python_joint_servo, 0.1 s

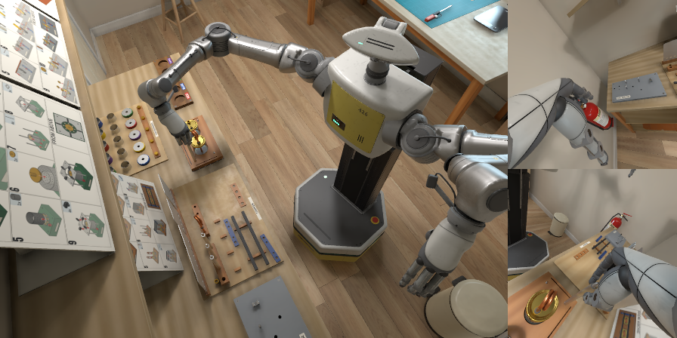R joints 57 82 -48 91 127 -81 -69, 581 -428 1034, 0 0 -100, 0 100 0, 8, tips 16 33 134, 17 69 135, 7 47 80, -11 44 71. L joints 55 129 -26 135 106 -70 56, 425 440 1286, 0 0 -100, -97 -26 0, 104, tips 9 10 133, 25 -112 135, 6 -113 136, -11 -113 131. Torso joints 726. Base. Camera 795 396 2061, -27 -44 -85, -77 63 -8
right.servo_j([1.000, 1.435, -0.846, 1.586, 2.225, -1.413, -1.212])
right.gripper.move(0.008)
right.move_thumb(0.016, 0.033, 0.134)
right.move_index(0.017, 0.069, 0.135)
right.move_middle(0.007, 0.047, 0.080)
right.move_ring(-0.011, 0.044, 0.071)
left.servo_j([0.964, 2.244, -0.452, 2.351, 1.842, -1.216, 0.969])
left.gripper.move(0.104)
left.move_thumb(0.009, 0.010, 0.133)
left.move_index(0.025, -0.112, 0.135)
left.move_middle(0.006, -0.113, 0.136)
left.move_ring(-0.011, -0.113, 0.131)
torso.move(0.726)
base.move(0.000, 0.000, 0.000)

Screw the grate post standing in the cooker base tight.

right.servo_j([0.998, 1.439, -0.847, 1.590, 2.223, -1.402, -1.199])
right.gripper.move(0.009)
right.move_index(0.017, 0.070, 0.135)
left.servo_j([0.963, 2.242, -0.451, 2.350, 1.841, -1.218, 0.969])
left.move_thumb(0.009, 0.010, 0.134)
left.move_middle(0.007, -0.112, 0.135)
